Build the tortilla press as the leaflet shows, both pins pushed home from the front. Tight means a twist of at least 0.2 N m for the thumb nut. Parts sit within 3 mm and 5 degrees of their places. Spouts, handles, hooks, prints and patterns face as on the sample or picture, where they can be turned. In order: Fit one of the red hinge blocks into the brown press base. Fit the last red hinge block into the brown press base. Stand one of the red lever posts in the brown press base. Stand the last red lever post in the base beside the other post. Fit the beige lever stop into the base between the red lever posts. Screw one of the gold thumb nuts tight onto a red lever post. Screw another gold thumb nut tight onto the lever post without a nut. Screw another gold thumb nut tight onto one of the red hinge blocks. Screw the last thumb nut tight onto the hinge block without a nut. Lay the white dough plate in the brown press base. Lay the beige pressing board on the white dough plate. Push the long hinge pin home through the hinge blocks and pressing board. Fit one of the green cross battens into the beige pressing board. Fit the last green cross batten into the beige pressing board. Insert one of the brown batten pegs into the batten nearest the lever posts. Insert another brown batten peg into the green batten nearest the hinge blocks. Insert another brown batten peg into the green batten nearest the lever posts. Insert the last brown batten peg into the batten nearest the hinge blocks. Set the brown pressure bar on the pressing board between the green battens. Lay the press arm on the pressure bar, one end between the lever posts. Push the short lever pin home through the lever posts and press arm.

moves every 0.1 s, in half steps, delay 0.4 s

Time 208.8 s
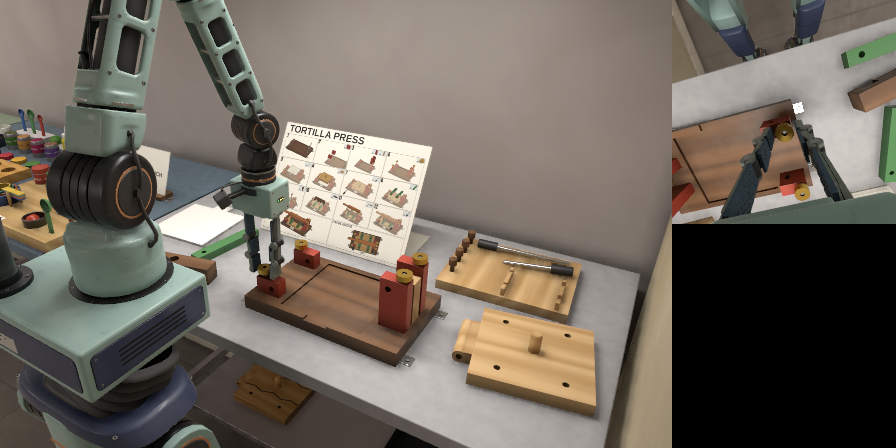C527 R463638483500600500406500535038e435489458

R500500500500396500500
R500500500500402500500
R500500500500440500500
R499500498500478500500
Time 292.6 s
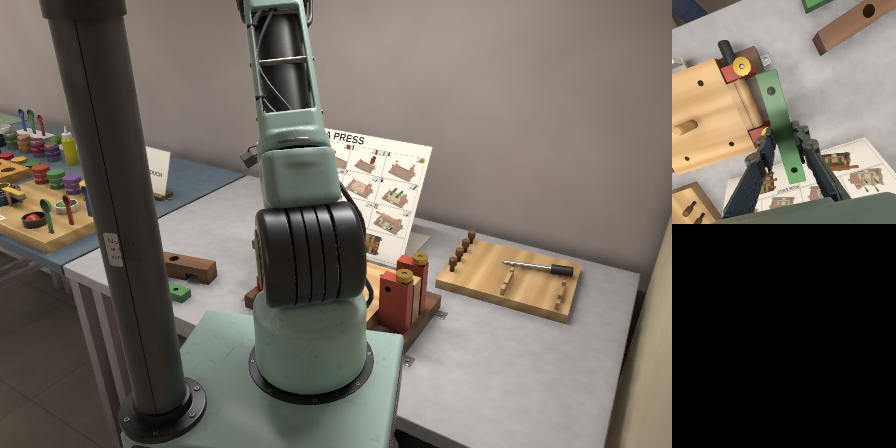C527 R477629509500600500419500558028e481504438

R571498423
R571500423498498500500
R570504424498496498500
R561522434
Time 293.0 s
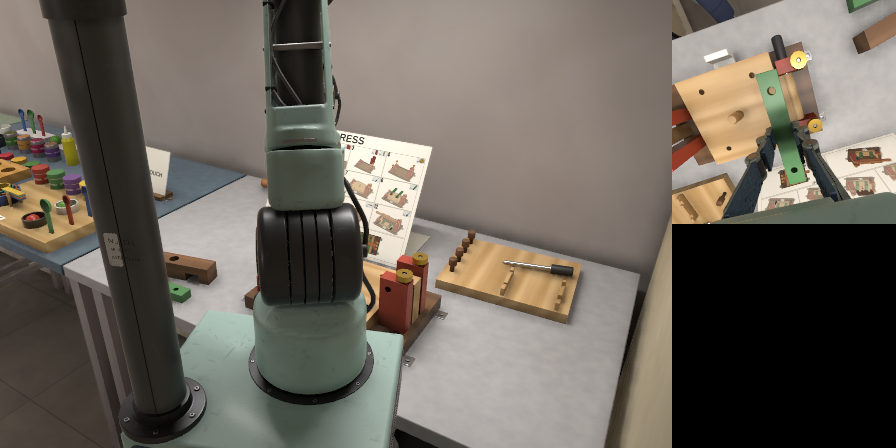C527 R495627490500600500417500555028e488495427

R547540451500498498500
R527546472
R512538487
R501520496
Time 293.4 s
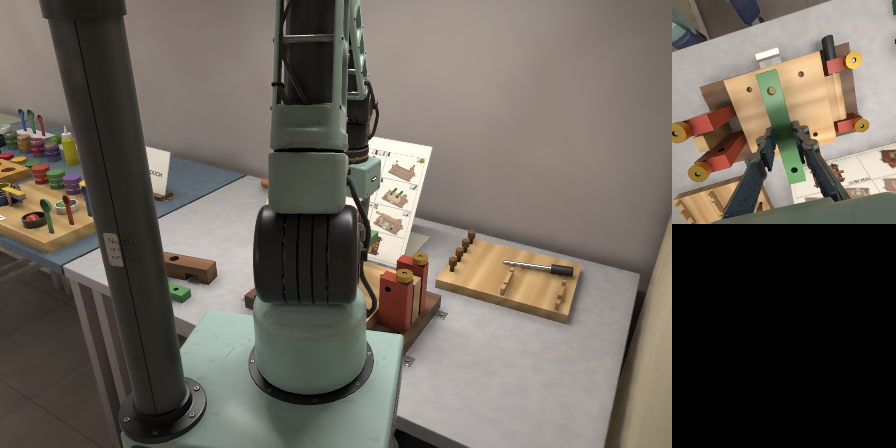C527 R510629474500600500415500553028e495491420

hold
hold
hold
R500500502
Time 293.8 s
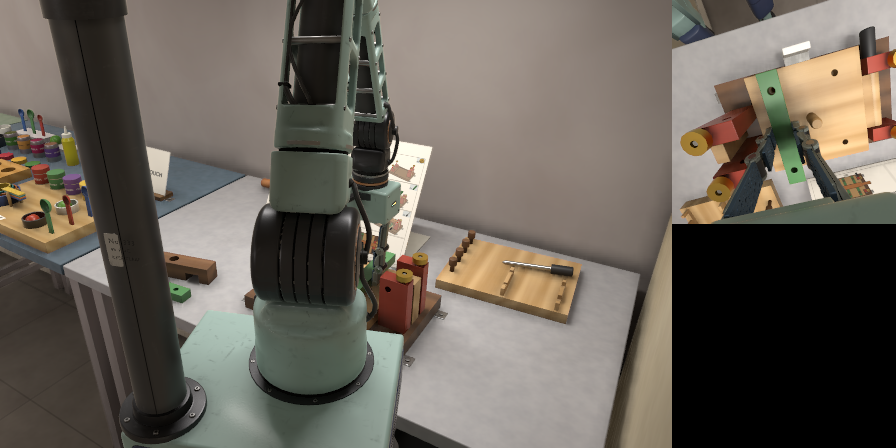C527 R514636470500600500415501553028e497494424

hold
hold
hold
R500502500
